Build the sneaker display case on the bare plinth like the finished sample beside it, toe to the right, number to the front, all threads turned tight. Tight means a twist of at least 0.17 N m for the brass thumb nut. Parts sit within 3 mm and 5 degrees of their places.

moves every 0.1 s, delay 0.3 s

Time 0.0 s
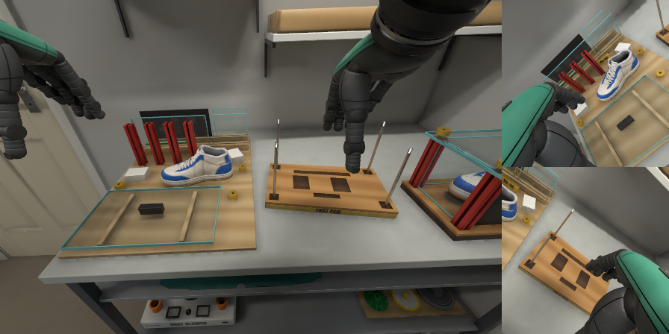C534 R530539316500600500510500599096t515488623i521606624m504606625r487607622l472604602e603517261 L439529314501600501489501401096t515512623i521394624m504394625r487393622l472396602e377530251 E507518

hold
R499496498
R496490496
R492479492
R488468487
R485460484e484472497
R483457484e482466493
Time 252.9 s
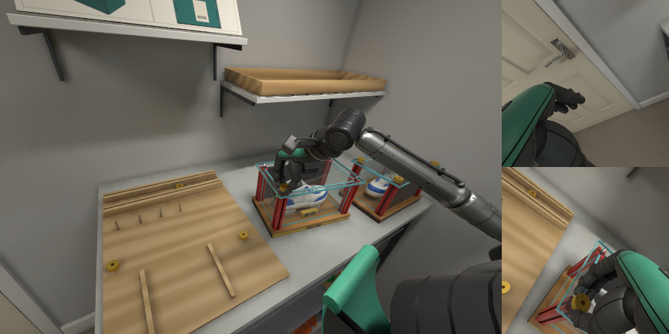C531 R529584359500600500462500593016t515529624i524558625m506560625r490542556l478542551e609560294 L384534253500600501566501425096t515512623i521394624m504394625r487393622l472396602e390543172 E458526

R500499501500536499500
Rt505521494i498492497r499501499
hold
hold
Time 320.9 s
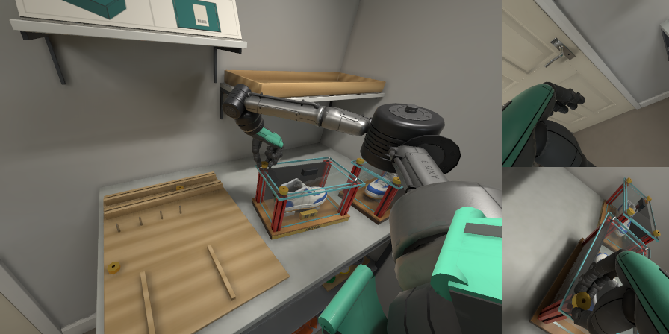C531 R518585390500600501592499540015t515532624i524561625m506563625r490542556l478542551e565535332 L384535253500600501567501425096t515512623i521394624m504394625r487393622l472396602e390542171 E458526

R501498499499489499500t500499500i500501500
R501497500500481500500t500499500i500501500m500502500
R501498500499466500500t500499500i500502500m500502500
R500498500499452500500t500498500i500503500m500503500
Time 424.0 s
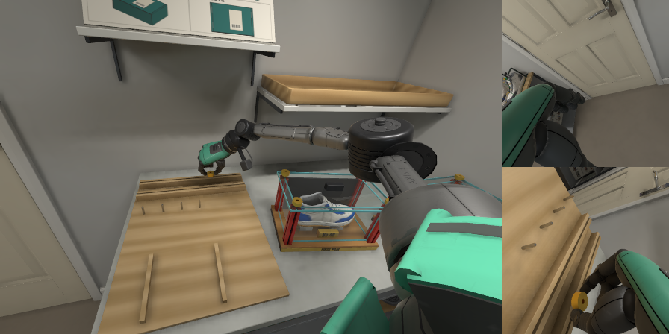C531 R476605400490591541403500477010t515529624i515565625m507544566r490541559l479540553e560541334 L358523230500600501566501425096t515512623i521394624m504394625r487393622l472396602e393540162 E458526

R543469473499502499500t500509497i501490497
R546469479499502500500t500510497m500500498r500501498
R550470485499502500500t500511497i501489497
R553472490499502499500t501511497e529522471
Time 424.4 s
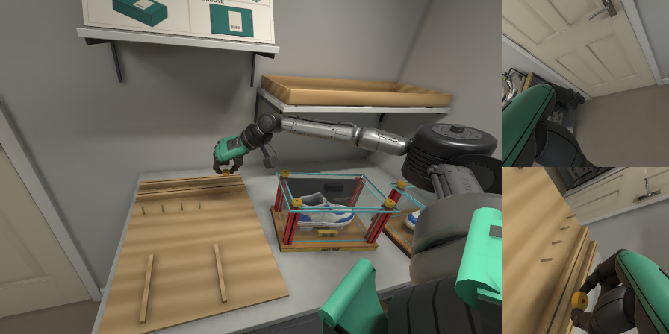C531 R490592387492591542402500480010t515530624i516564625m507545564r490542557l478541552e582539326 L358523230500600501566501425096t515512623i521394624m504394625r487393622l472396602e393540162 E458526

R556476496499502499500e523524474
R557480499
R558483503499501499500
R559486504499501499500
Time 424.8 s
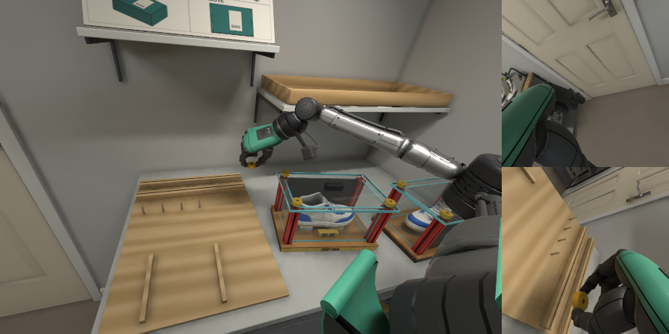C531 R510580381493591542401500483009t515531624i515564625m507545563r490543556l478541551e597546313 L358523230500600501566501425096t515512623i521394624m504394625r487393622l472396602e393540162 E458526

R561489506500502499500
R561492506
R561495507e505511488
R561498507499501499500e503510491
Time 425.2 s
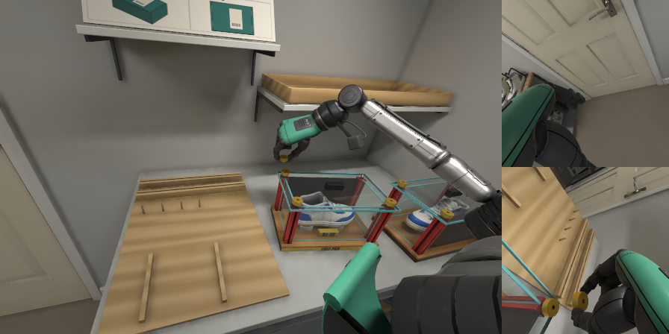C531 R533574381494591541401500485009t515531624i515564625m507545563r490543556l478541551e604554304 L358523230500600501566501425096t515512623i521394624m504394625r487393622l472396602e393540162 E458526

R561501507e503508491
R561504506e503503493
R561506505499501500500e502503495
R560508505
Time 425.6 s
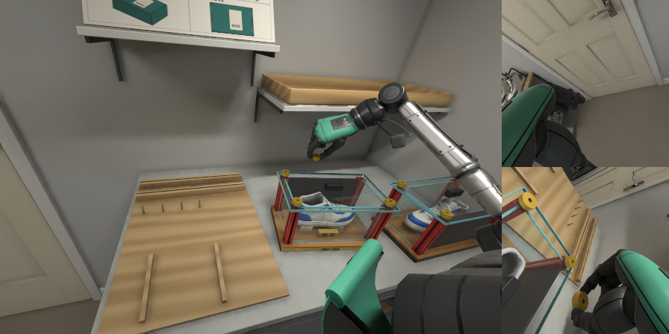C531 R557572384495591542401500487009t515531624i515564625m507545563r490543556l478541551e606559298 L358523230500600501566501425096t515512623i521394624m504394625r487393622l472396602e393540162 E458526

R558513504500502499500
R553516503
R540517501500502499500
R524514501
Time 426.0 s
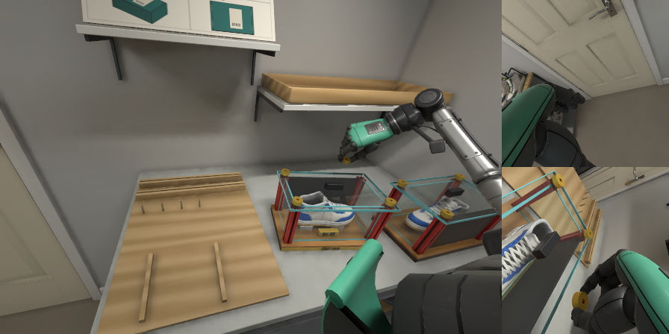C531 R581575386494591541401499488009t515531624i515564625m507545563r490543556l478541551e607560296 L358523230500600501566501425096t515512623i521394624m504394625r487393622l472396602e393540162 E458526

R511509500
Rt500507498i501492498
R500500500t500504499i501495499m500500501
Rm500500502r500499501l500500501
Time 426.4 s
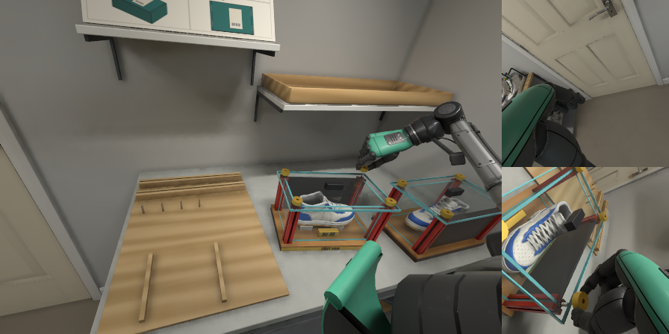C531 R595581387496591541400500490009t515531624i515564625m507545563r490543556l478541551e608560295 L358522230500600501566501425096t515512623i521394624m504394625r487393622l472396602e393540163 E458526

Rm500500503r500499502l500499502
hold
hold
R501502499500501500500
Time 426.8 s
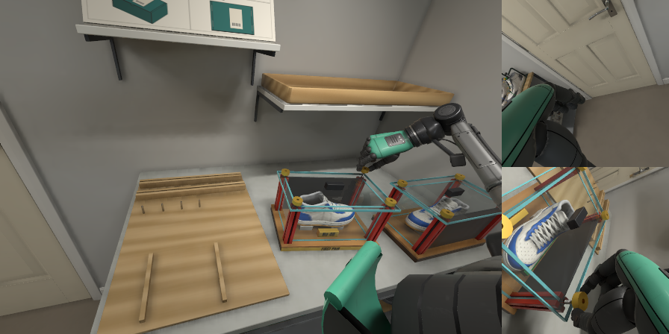C531 R595581387496591541400500490010t515530624i515565625m507545564r490542557l478541552e608560295 L358523230500600501566501425096t515512623i521394624m504394625r487393622l472396602e393540163 E458526

R502504498
R502505498500501500500
R501505499
R501506500
R500505500
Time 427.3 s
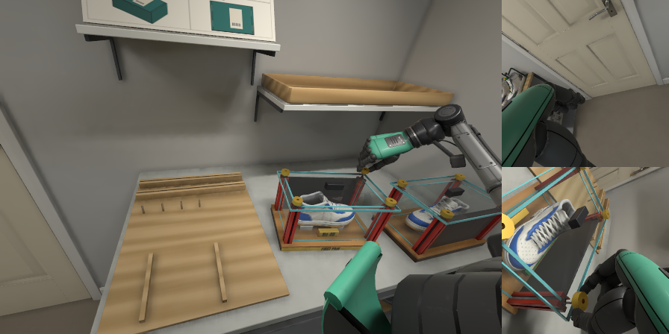C531 R596582386497591541400500491010t515530624i515565625m507545566r490542558l478540553e608560294 L358523230500600501566501425096t515512623i521394624m504394625r487393622l472396602e393540162 E458526

hold
hold
Rm500499501r500500501
Rt500502500i500498500
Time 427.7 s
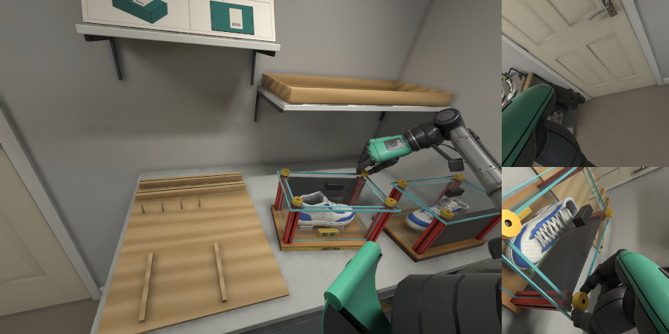C531 R596584386497591541400500491010t515530624i515565625m507545566r490542558l478540553e608561294 L358523230500600501566501425096t515512623i521394624m504394625r487393622l472396602e393540162 E458526

Rt500499500i500501500m500501500r500500499
Rm500501499r500500499
Rt500498500i500502500
R500499500t500498500i500502500
Rt500497500i500504500
Rt500494500i500505500m500499503r500500502l500500502
Ri500505500m500499505r500500504
Rt501496500m500500506
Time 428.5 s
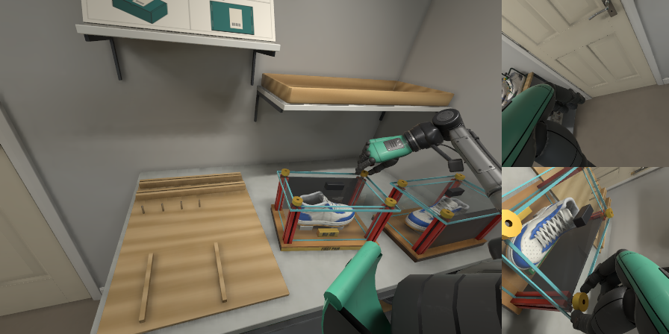C531 R596584386497591541400500491014t514527624i515567626m507545566r490542558l478540553e608561294 L358523230500600501566501425096t515512623i521394624m504394625r487393622l472396602e393540163 E458526

Rm500500505r500500503l500500502
Rm499500504r500500502
Rr500500502l500500502
R500499500r500500502
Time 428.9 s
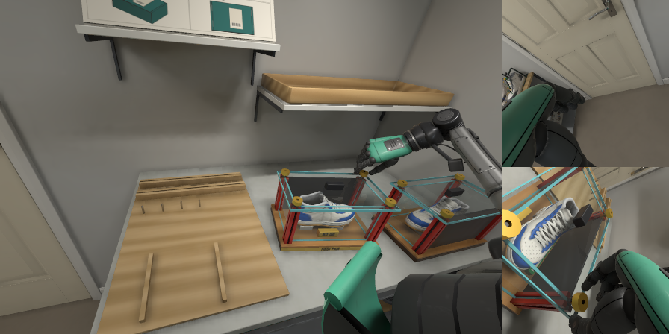C531 R596584386497591541400500491022t515522624i515572626m507544571r490542562l478540555e608561294 L358523230500600501566501425096t515512623i521394624m504394625r487393622l472396602e393540163 E458526

Rl501500502
R501496500r500499501
R501493500r500499501
R500490499l500499501
R499490499r500499501
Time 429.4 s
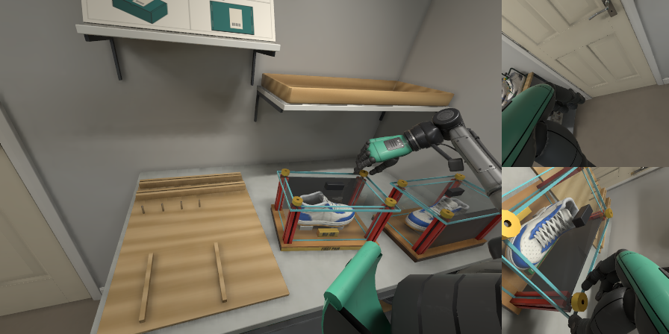C531 R596584386497591541400500491022t515521624i516573626m506544574r490542565l478540558e608561294 L358523230500600501566501425096t515512623i521394624m504394625r487393622l472396602e393540163 E458526

R499492500
hold
hold
hold
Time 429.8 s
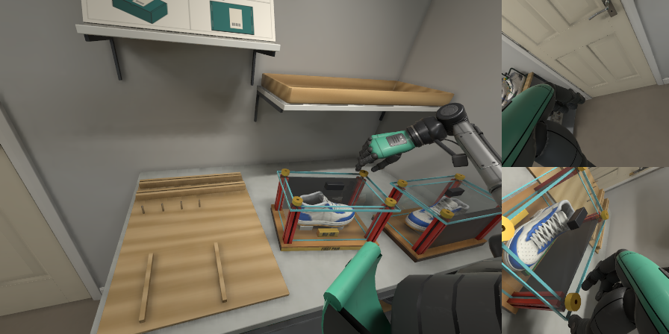C531 R596580386497591541400500491022t515521624i516573626m506544574r490540566l478539559e608560294 L358523230500600501566501425096t515512623i521394624m504394625r487393622l472396602e393540163 E458526

hold
Rt500496501i500506501m500500506
Rt500485502i502517502m499503522
Rt500474501i505525501m499525544
Rt500473499i505525498m499557545
Rt500480497i505516497m501559529
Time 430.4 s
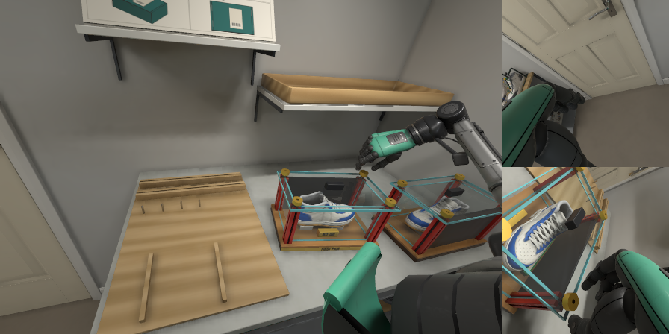C531 R596580386497591541400500491023t515521624i516574626m506544575r490540566l478539559e608560295 L358523230500600501566501425096t515512623i521394624m504394625r487393622l472396602e393540163 E458526

Ri504509498m501536508
Rm501516499
hold
R500498500t500502501i501496501m500498500
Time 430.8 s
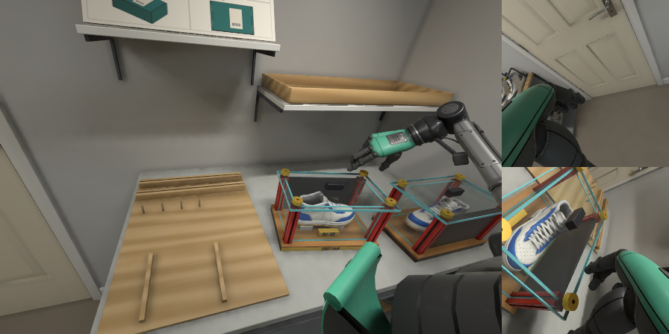C531 R596580386497591541400500491089t515493624i521602625m505590626r490540566l478539559e608560295 L358523230500600501566501425096t515512623i521394624m504394625r487393622l472396602e393540163 E458526

R500494500t500508501i500491501m500489500
R500487500t500511501i500489500m500488500e497501504
R500478500t500513501m500489500e497496507
R499472500m500488500e497493508
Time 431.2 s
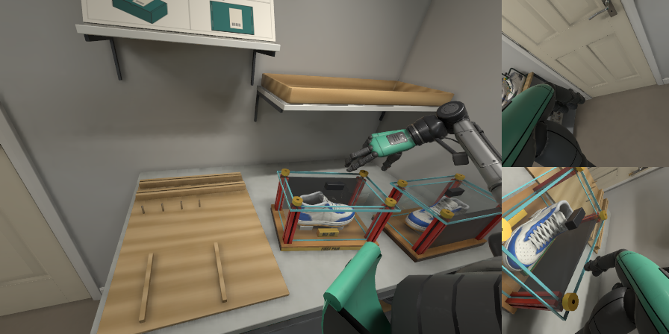C531 R596580386497591541400500491096t515489623i523603625m506605625r490540566l478539559e608560295 L358523230500600501566501425096t515512623i521394624m504394625r487393622l472396602e393540163 E458526

R499475499t500505499i500496499m500488500
R500482499t500502498i500490500m500488500
Rt500507499i500488500m501488500
Rt500510500i500489500m501495500
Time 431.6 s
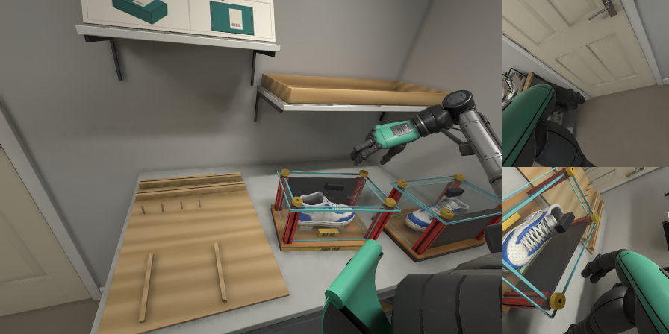C531 R595572386497591542400500491073t515503626i523591626m506590626r490540566l478539559e607558297 L358523230500600501566501425096t515512623i521394624m504394625r487393622l472396602e393540162 E458526

R500500500t500511500i500490500m500494500
Rt500511500i500495500
Rt500499500i500499500m500498500
Rt500504499i500497499m500497499r500500499l501500499
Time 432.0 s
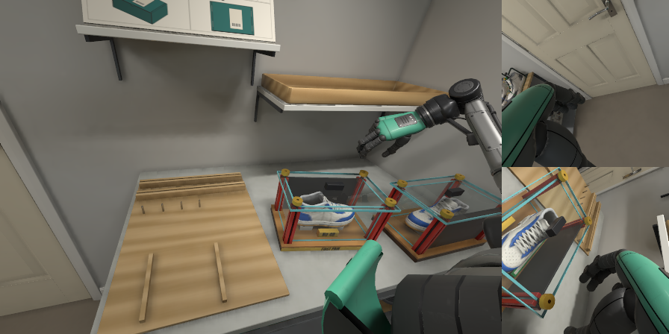C531 R596568386497591541400500491054t515509624i523580626m507576626r490540566l478539559e607557298 L358523230500600501566501425096t515512623i521394624m504394625r487393622l472396602e393540162 E458526

Rt500502500i500498500m500500499r500501500l501500500
Rt500503500i500499500m500499500 B498497500
Rm500501500r500500501 B495489500
Rt500501500i500499500 B490478500
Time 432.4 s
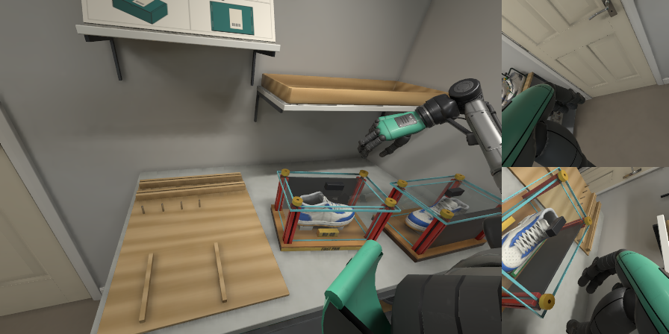C531 R595568386497591541400500491042t515517624i523574625m506572625r490540566l479539559e607557298 L358523230500600501566501425096t515512623i521394624m504394625r487393622l472396602e393540162 E458526

Rt500506499i500497499m500498499r500500499l500500499 B486469500
Rt500501500i501500500m500501500r499500500l500500501 B483463500
Rt500501500i500501500 B482460500
Rm500501501l500500501 B482461500
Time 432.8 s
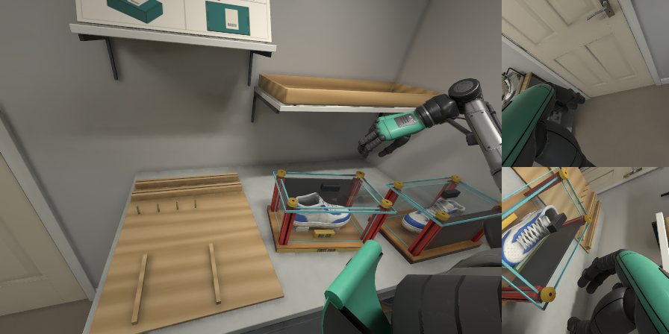C531 R596567386497591542400501491039t515519624i523573625m506573625r490540566l479539559e607557299 L358523230500600501567501425096t515512623i521394624m504394625r487393622l472396602e393540162 E458526

B484465500
Rr501500500 B488473500
B492482500
hold
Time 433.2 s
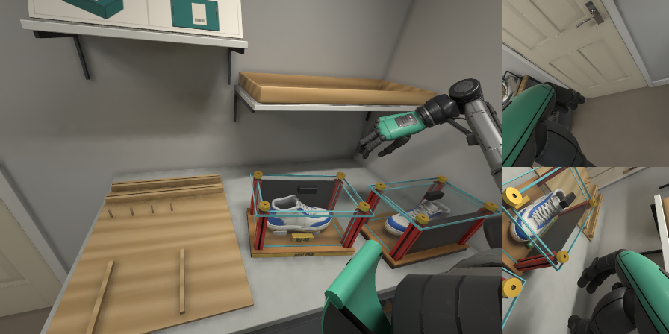C531 R595568386497591541400500491038t515521624i523573625m506573625r489540566l479539560e604557298 L358522230499600501566501425096t515512623i521394624m504394625r487393622l472396602e391540162 E458526

hold
hold
hold
hold
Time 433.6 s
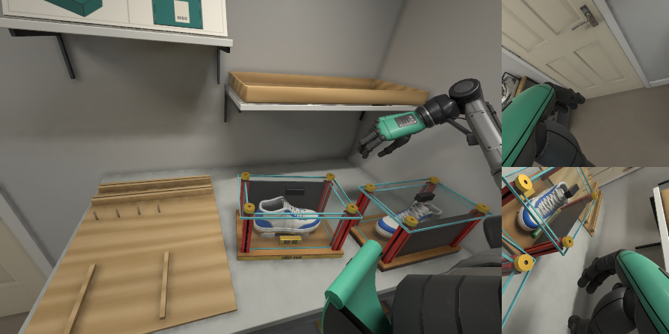C531 R595568386496591541400500491037t515521624i523573625m506573625r490540566l479539560e606557298 L358522230499600501566501425096t515512623i521394624m504394625r487393622l472396602e392540162 E458526

hold
hold
hold
R499499500
